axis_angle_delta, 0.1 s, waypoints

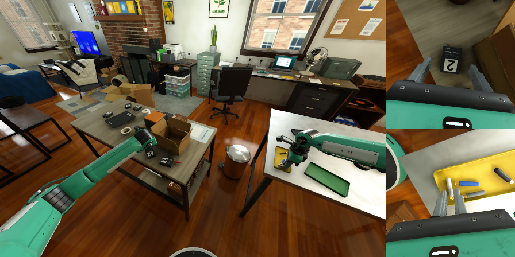R 548 -509 100, 0 0 -100, 82 -57 0, 15. L 683 286 87, 44 23 -87, 46 -89 0, 80. Base. Head 0 40. Camera 141 -1 709, 76 0 -65, 0 -100 0

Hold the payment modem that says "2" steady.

right position: 0.0 0.0 -0.8; rotation: 0.76 0.64 -0.09 0.2
left position: 0.0 0.0 0.1; rotation: -0.15 0.31 -0.94 0.6
base: 0.0 0.0 0.0
head: 0.1 0.0
